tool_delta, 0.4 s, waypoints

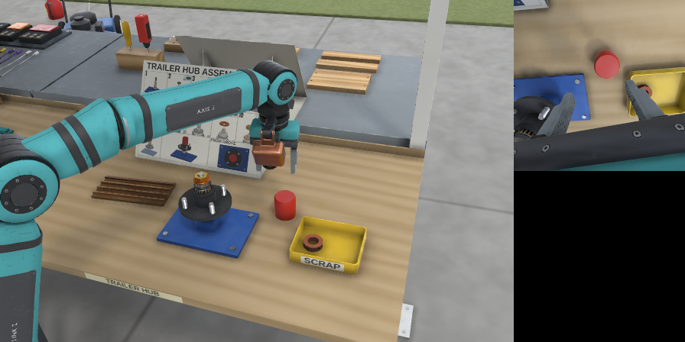R 5 705 985, -1 100 0, 98 1 -20, 74. Base. Camera 863, -3 59 81, 100 6 0

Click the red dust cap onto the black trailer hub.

R509519586499500500500
